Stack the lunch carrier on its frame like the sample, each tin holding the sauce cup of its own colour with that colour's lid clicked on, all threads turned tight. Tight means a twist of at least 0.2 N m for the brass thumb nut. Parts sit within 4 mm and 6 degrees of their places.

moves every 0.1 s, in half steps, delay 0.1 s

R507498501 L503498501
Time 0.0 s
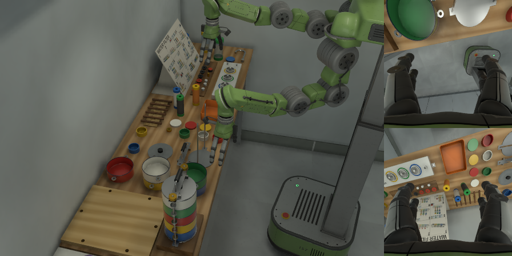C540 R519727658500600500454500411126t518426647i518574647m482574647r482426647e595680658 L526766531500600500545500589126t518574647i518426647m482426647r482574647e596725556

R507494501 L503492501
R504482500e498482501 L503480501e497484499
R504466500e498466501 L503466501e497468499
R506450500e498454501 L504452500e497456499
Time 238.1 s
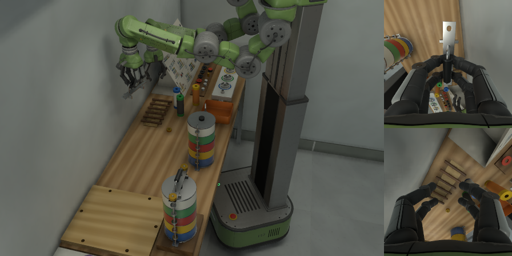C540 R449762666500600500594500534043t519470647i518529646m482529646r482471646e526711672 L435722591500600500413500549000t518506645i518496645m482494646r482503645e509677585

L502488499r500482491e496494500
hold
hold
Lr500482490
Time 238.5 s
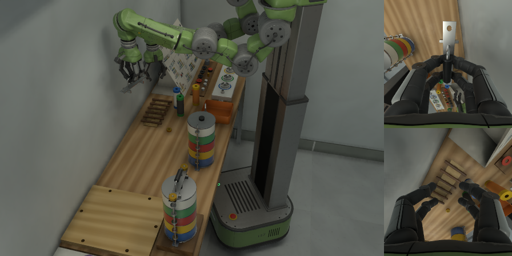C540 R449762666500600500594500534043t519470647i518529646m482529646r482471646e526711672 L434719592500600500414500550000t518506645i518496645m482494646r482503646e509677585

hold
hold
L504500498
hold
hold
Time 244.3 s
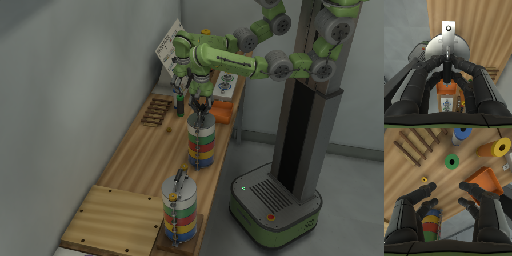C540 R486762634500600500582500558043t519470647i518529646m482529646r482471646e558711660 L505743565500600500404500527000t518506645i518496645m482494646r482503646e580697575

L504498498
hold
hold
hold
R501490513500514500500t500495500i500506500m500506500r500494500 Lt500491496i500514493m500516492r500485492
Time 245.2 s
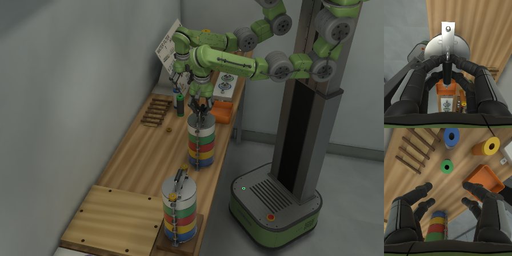C540 R485757641500600500594500535070t519456647i518542647m482542647r482458647e558710662 L505743565500600500404500527015t518518646i518487646m482486645r482513645e580697575

R491462562502566499500t500483500i500518500m500518500r500482500 Lm500490501
R491464562502568499500t500482500i500518500m500518500r500482500
R490468565502566499500t500485500i500517500m500517500r500483500 Li500499500
R493478566500564500500 Lt500499500r500500499
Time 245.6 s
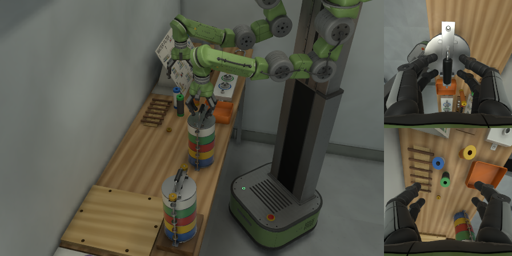C540 R483750655500600500599500485116t519433647i518566647m482566647r482434647e556709665 L505743565500600500404500527041t518529646i518471647m482472647r482528647e580697575

R493484561500558500500t500494499 Li500501500r500499500
R496490547502544499500t500498500i500501500m500501500r500499500 L504498500
R498496531502530499500t500499500 L504492500
R500498515 L502470499
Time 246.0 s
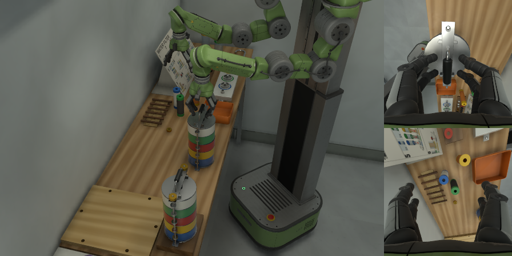C540 R481747667500600500586500449126t519426647i518574647m482574647r482426647e554709668 L505743565500600500404500527040t518528646i518472647m482472647r482528647e580697575

R502498504503504501500 L502448499
L504436498
L504432498
L504436498500498500500
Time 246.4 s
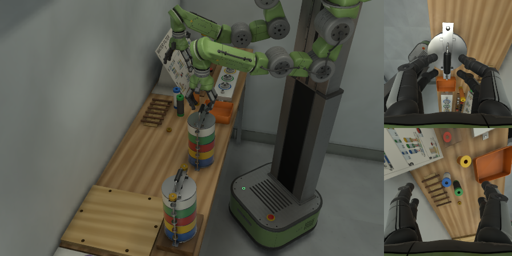C540 R481747668500600501584500445126t519426647i518574647m482574647r482426647e554709668 L505732565499600500404499527040t518528646i518472647m482472647r482527647e579689575

L505446496500492500500
L513464484500476500500
L524482464500460500500
L541510437500446500500
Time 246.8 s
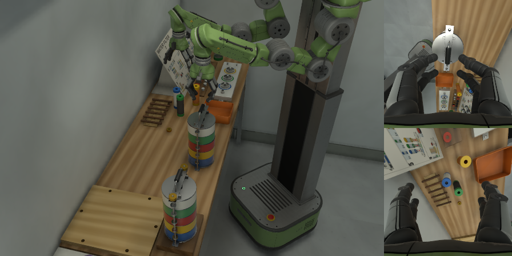C540 R481747668500600501584500445126t519426647i518574647m482574647r482426647e554709668 L506722562499600500401499514040t518528646i518472647m482472647r482527647e580684574

L556534416500438500500
L567546412502436499500
L574546413501436497500
L581544419499436498500
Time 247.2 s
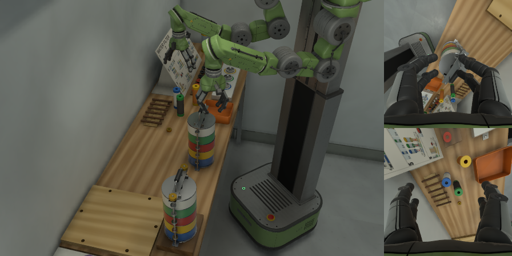C540 R481747668500600501584500445126t519426647i518574647m482574647r482426647e554709668 L518730545499600501405499468040t518528646i518472647m482472647r482527647e589693568

L587538423499436498500
L593534427499436498500
L596532430499436498500
L599532431499438498500
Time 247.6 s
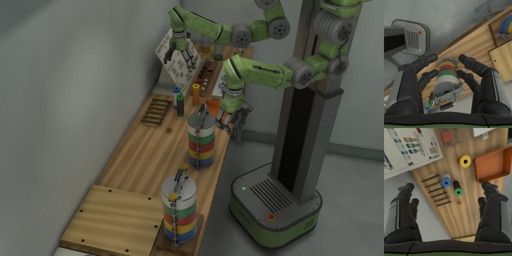C540 R481747668500600501584500445126t519426647i518574647m482574647r482426647e554709668 L537738528499600500431500428040t518528646i518472647m482472647r482527647e601702565

L597530432499438498500
L592530434499440498500
L585528439499446498500
L563520454499460498500
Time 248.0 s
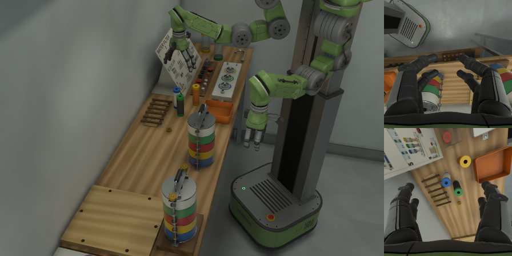C540 R481747668500600501584500445126t519426647i518574647m482574647r482426647e554709668 L557745513499600501471500404040t518528646i518472647m482472647r482527647e610709564

L541512472497474499500
L521504487497488499500
hold
hold
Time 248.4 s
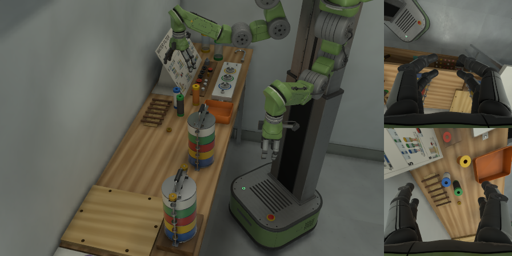C540 R481747668500600501584500445126t519426647i518574647m482574647r482426647e554709668 L565747508500600500487500401040t518528646i518472647m482472647r482527647e612710563

hold
hold
B499500499
B495495492
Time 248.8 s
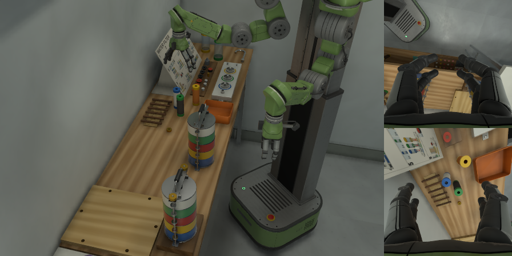C540 R481747668500600501584500445126t519426647i518574647m482574647r482426647e554709668 L565747508500600500487500401040t518528646i518472647m482472647r482527647e612710564

B487485478
B478475462
B470467449
B463460439
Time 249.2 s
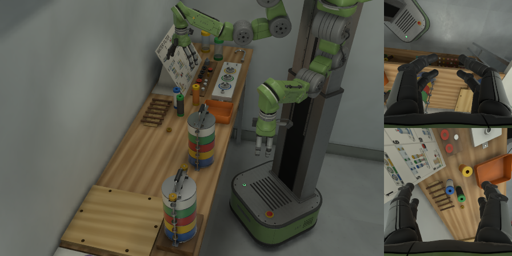C540 R486747687500600502579501439126t519426647i518574647m482574647r482426647e561709687 L557748521500600500479500402040t518528646i518472647m482472647r482527647e608710578

B459456433
B458455431
B459457433
B462461438
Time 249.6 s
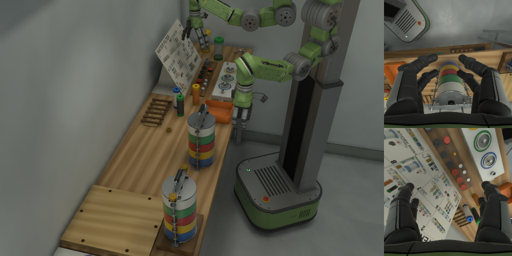C540 R507747742500600500565500424126t519426647i518574647m482574647r482426647e580709724 L542746564500600499459499409040t518528646i518472647m482472647r482527647e603710607

B468467447
L501504491 B476474459
R499498492500500500500 B485483474
B495493489
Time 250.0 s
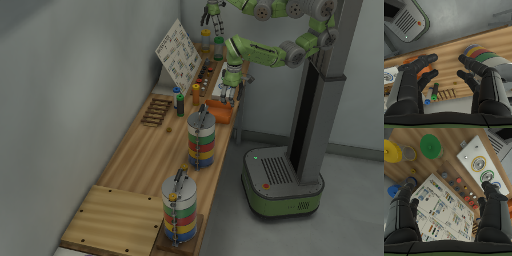C540 R529747775500600500553500415126t519426647i518574647m482574647r482426647e596709744 L538746594500600499446499416040t518528646i518472647m482472647r482527647e603710625

B506496496
B518491496
R493502499 B530484493
B539478490
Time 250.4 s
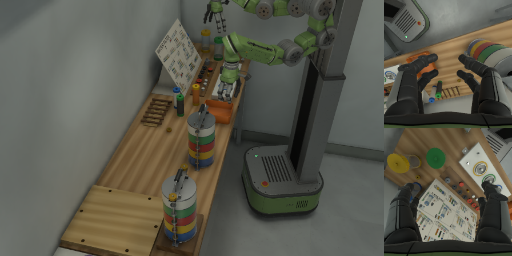C540 R527746777499600501551501414126t519426647i518574647m482574647r482426647e589709748 L532747597499600500445500417040t518528646i518472647m482472647r482527647e595710629

B545474488
B548471487
B548472487
B545474488
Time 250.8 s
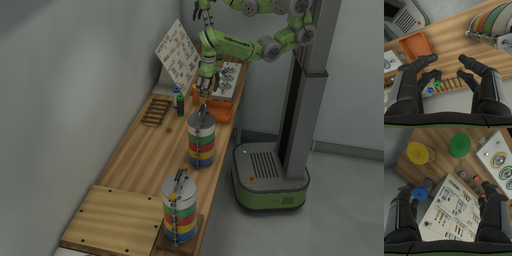C540 R508747794500600500548500412126t519426647i518574647m482574647r482426647e571709760 L507747613500600499442499419040t518528646i518472647m482472647r482527647e572710641

B538479490
B528484492
B517491495
hold
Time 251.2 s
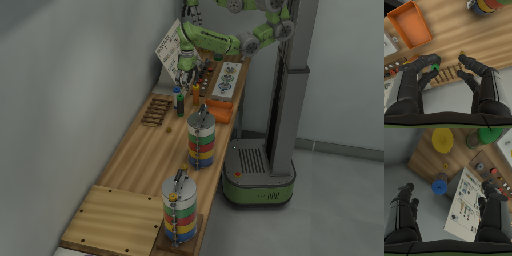C540 R495747805500600500546500411126t519426647i518574647m482574647r482426647e559709768 L488747624500600499440500420040t518528646i518472647m482472647r482527647e558710649

hold
hold
hold
hold
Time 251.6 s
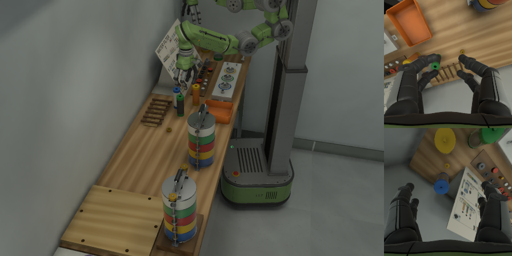C540 R497746804500600500546500411126t519426647i518574647m482574647r482426647e559709768 L490747623499600500440499420040t518528646i518472647m482472647r482527647e557710649

hold
hold
hold
hold
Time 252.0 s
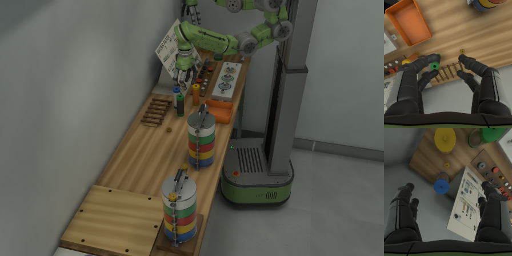C540 R495747805500600500546500411126t519426647i518574647m482574647r482426647e559709768 L488747624500600499439500420040t518528646i518472647m482472647r482527647e557710649

hold
R505518517e498498501 L494526492e492512497
R502544540e498496505 L479556485e484528492
R498564559 L467582477
